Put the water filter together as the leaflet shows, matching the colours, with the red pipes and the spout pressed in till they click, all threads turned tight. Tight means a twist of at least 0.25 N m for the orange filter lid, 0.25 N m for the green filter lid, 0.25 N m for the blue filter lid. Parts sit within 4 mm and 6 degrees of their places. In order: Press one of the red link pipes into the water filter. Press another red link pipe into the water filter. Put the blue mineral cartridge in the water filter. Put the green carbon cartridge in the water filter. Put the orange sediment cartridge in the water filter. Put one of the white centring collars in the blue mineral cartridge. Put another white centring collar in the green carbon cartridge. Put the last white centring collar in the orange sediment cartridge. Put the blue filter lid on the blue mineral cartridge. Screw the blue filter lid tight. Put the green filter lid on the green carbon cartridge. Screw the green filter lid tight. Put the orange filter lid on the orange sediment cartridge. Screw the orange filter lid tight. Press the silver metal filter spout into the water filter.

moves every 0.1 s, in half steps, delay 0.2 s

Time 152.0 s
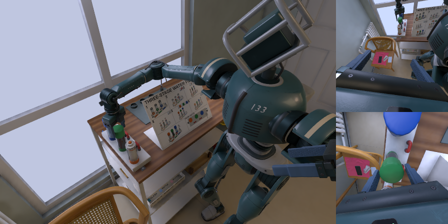C541 R430680429500600500537500593069e483624483 L558594315431560540569538562110e651611281

R500500500500388500500
R500500500500388500500
R500500500500386500500
R500500500500386500500
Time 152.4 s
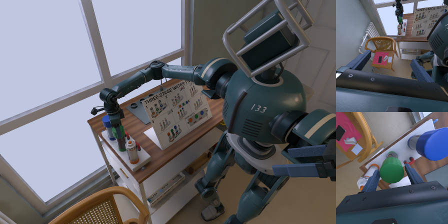C541 R430680429500600500457500590069e483624483 L558594315431560540569538562110e651611281

R500500500500388500500
R500500500500388500500
R498500501500386500500e501492502
R498500501499386498500
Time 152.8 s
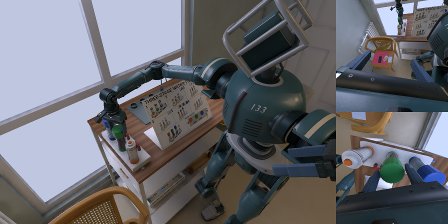C541 R430680429500600500405500531069e483624483 L558594315431560540569538562110e651611281

R500500500500388500500
R500500500500386500500
R500500500500394500482
R500500500500432500500
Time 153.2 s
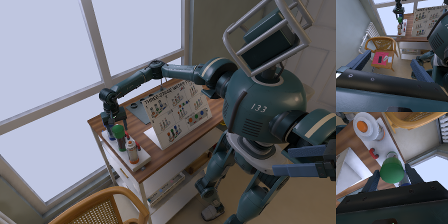C541 R430680429501600500413501451069e482623483 L558594315431560540569538562110e651610282

R500500500500474500500
hold
R500500500500508500500
R500500500500546500492
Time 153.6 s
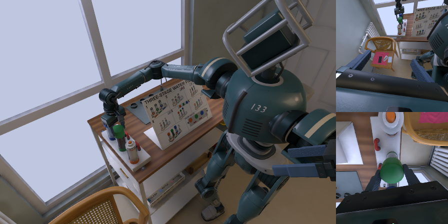C541 R430680429501600500439501420058e482623483 L558594315431560540569538562110e651610282

R500500500500588500500
R501500502500608500500
R501500502500612500500
R501500502500614500500e502498503
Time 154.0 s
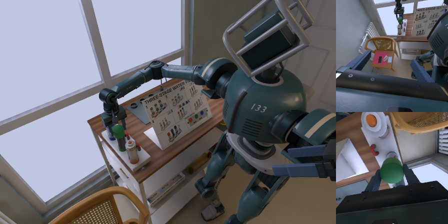C541 R430680429501600500412501452058e482624483 L558594315431560540569538562110e651610282

R500500500500614500500
R500500500500614500500
R501500502500614500500
R501500502500614500500
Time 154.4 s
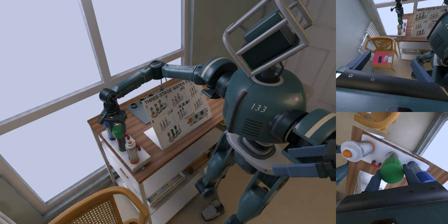C541 R430681429500600500405500531058e483624483 L558594315431560540569538562110e652610282

R501500502500614500500
R500500500500614500500
R500500500500612500500e501498502
R500500500500614500500
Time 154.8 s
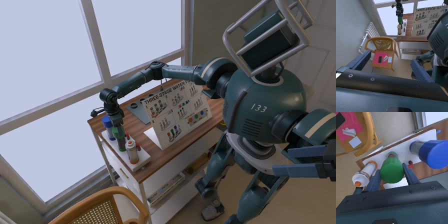C541 R430681429500600500458500591058e483625483 L558594315431560540569538562110e652610282

R500500500500614500500
R500500500500614500500
R500500500500614500500
R500500500500614500500
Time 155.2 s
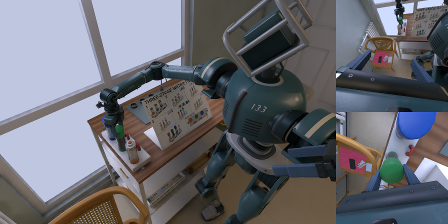C541 R430681429499600500537500593058e483625483 L558594315431560540569538562110e651610282

R500500500500612500500
R500500500500612500500e501498502
R500500500500614500500
R500500500500614500500
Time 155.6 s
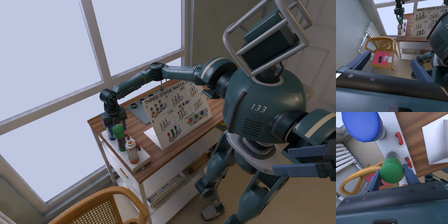C541 R430681429499600501593500536058e483626483 L558594315431560540569538562110e651610282

R500500500500608500500
R500500500500568500500
R500500500500528500500
hold
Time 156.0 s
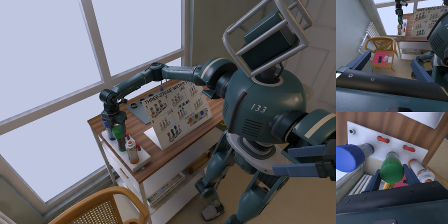C541 R430681429500600501593500463058e483626482 L558594315431560540569538562110e651611282

hold
R500500500500512500518
hold
hold
hold
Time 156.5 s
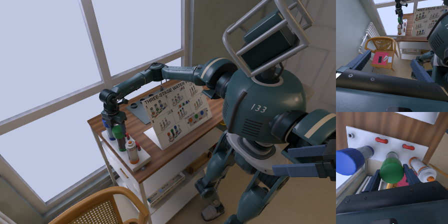C541 R430681429500600501591500459065e482626482 L558594315431560540569538562110e651611282

R500498500
R500490500
R500480500
R500470500
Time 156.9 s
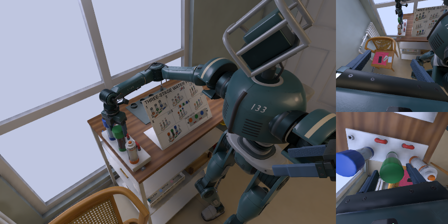C541 R430681429500600501590500456076e482626482 L558594315431560540569538562110e651611282

R502458503500496500500
R509442518500480500500
R516428537500460500500
R527430566500434500500
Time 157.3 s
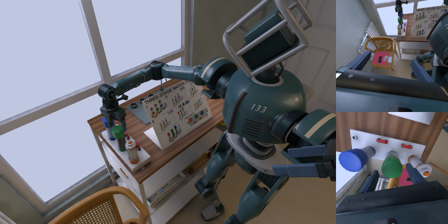C541 R430673429500600501591500459076e482624483 L558594315431560540569538562110e651611282

R537446585500414500500
R542468601500402500500
R546486608500400500500
R546504608500400500500
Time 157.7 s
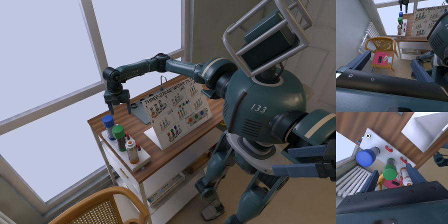C541 R436660444499600501600501509076e489619493 L558594315431560540569538562110e651611282

R545516606502400499500
R545526606502400499500
R545530606500400500500
R543536603500400500500e584478540
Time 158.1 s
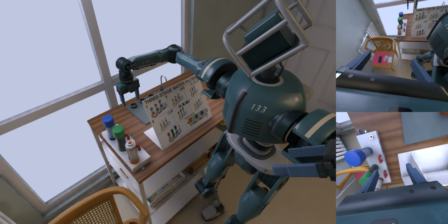C541 R446661467499600500569500572076e506614508 L558594315431560540569538562110e651611282

R543540603500398500500
R543544598500400500500
R545548602502400499500
R541550597500400500500
